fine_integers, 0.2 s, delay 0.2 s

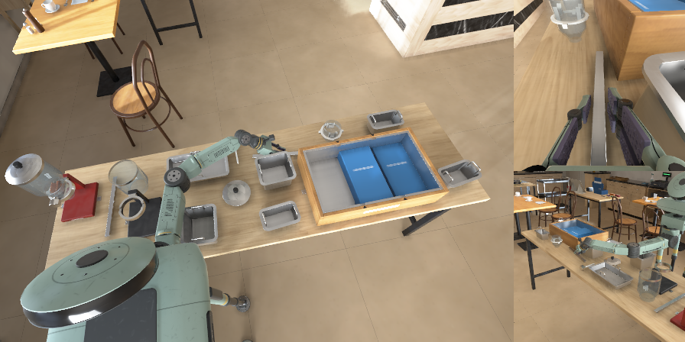R 730 -552 36, -10 -77 -63, -99 14 0, 28. Base. Camera -1 -359 1194, 49 -3 -87, -18 -98 -7
72998,-55211,3595,15521,-17880,7464,2757,0,0,0

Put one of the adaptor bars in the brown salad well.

73020,-55271,3211,15518,-17886,7456,2759,-5,-3,0
